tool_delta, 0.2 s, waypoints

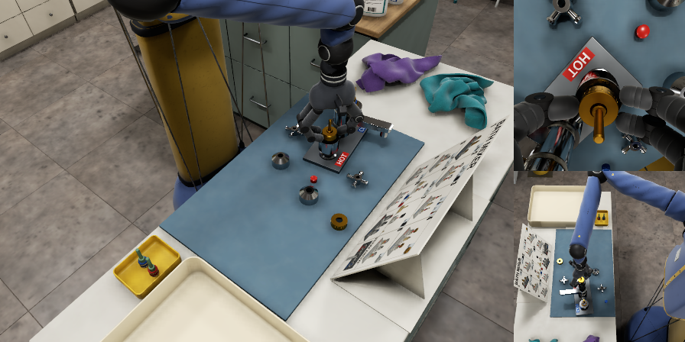R 134 791 828, 0 100 0, -99 0 -13, 37, tips 0 -31 159, 15 29 160, -15 28 160. Camera 885, -5 74 67, 100 7 0

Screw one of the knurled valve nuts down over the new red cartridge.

R498500499500500489496t500502498i500498499m500499500
